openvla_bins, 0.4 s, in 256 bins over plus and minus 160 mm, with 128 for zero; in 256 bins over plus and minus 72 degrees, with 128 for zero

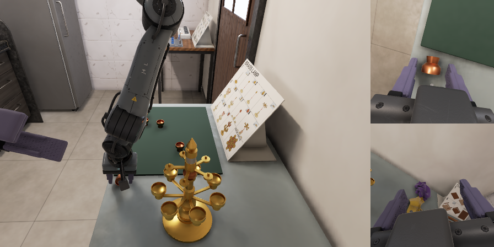R -172 19 266, 97 23 3, 10 -32 -94, 94. L -211 180 755, -19 64 74, 98 5 21, 52. Base. Camera 597, 3 -84 -55

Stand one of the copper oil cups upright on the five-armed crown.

128 128 128 128 128 128 255 128 128 128 128 128 128 0 128 128 128
